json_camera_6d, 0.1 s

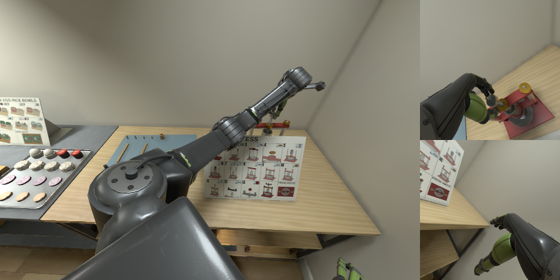R 354 405 409, 46 35 82, 64 -77 -3, 96, tips 15 -12 123, 21 106 124, 4 106 125, -13 107 122, -28 104 102. L 307 -127 677, -1 73 68, -1 68 -73, 32, tips 15 -23 125, 23 -70 125, 6 -70 125, -10 -40 65, -21 -40 59. Base. Head 51 43. Camera 647, 0 -74 -68
{"right": {"position": [0.354, 0.405, 0.409], "rotation": [-0.615, -0.539, 0.576, 0.642, -0.766, -0.031], "gripper": 0.096, "thumb": [0.015, -0.012, 0.123], "index": [0.021, 0.106, 0.124], "middle": [0.004, 0.106, 0.125], "ring": [-0.013, 0.107, 0.122], "little": [-0.028, 0.104, 0.102]}, "left": {"position": [0.307, -0.127, 0.677], "rotation": [1.000, 0.011, -0.003, -0.009, 0.679, -0.734], "gripper": 0.032, "thumb": [0.015, -0.023, 0.125], "index": [0.023, -0.070, 0.125], "middle": [0.006, -0.070, 0.125], "ring": [-0.010, -0.040, 0.065], "little": [-0.021, -0.040, 0.059]}, "base": [0.000, 0.000, 0.000], "head": [0.895, 0.742]}

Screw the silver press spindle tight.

{"right": {"position": [0.354, 0.405, 0.409], "rotation": [-0.615, -0.540, 0.575, 0.643, -0.765, -0.031], "gripper": 0.096, "thumb": [0.015, -0.012, 0.123], "index": [0.021, 0.106, 0.124], "middle": [0.004, 0.106, 0.125], "ring": [-0.013, 0.107, 0.122], "little": [-0.028, 0.104, 0.102]}, "left": {"position": [0.307, -0.128, 0.677], "rotation": [1.000, 0.012, -0.003, -0.010, 0.680, -0.733], "gripper": 0.032, "thumb": [0.016, -0.023, 0.125], "index": [0.023, -0.069, 0.125], "middle": [0.006, -0.070, 0.125], "ring": [-0.010, -0.041, 0.066], "little": [-0.021, -0.039, 0.060]}, "base": [0.000, 0.000, 0.000], "head": [0.892, 0.741]}
